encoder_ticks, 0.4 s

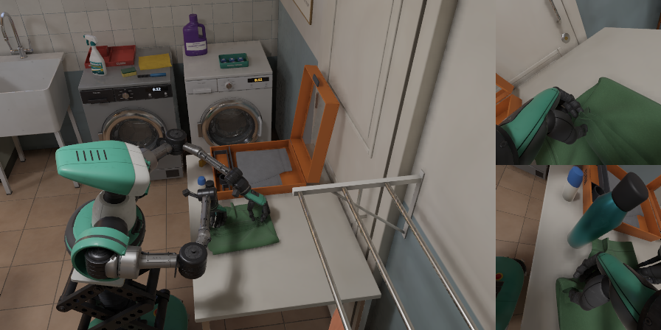R joints 93 0 -89 91 74 -74 24, 382 177 36, -12 -29 -95, 36 88 -31, 23, tips 15 27 124, 21 66 125, 4 66 125, -13 66 121, -28 68 109. L joints 93 64 -91 105 66 -47 50, 583 216 38, -1 -22 -98, -100 7 0, 21, tips 15 -29 125, 21 -65 125, 4 -65 125, -13 -65 122, -28 -67 109. Torso joints 183. Base. Camera 554 -1171 1418, -1 79 -62, 100 0 -1
3106,2052,1037,3087,2889,1207,2318,23,15,27,124,21,66,125,4,66,125,-13,66,121,-28,68,109,3109,2782,1008,3246,2798,1516,2613,21,15,-29,125,21,-65,125,4,-65,125,-13,-65,122,-28,-67,109,183,0,0,2048

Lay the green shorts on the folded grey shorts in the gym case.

3139,2085,1053,3140,2881,1201,2397,40,15,19,124,21,74,125,4,74,125,-13,74,121,-28,76,109,3164,2767,999,3243,2835,1470,2571,40,15,-19,125,21,-74,125,4,-75,125,-13,-75,122,-28,-77,109,184,0,0,2048
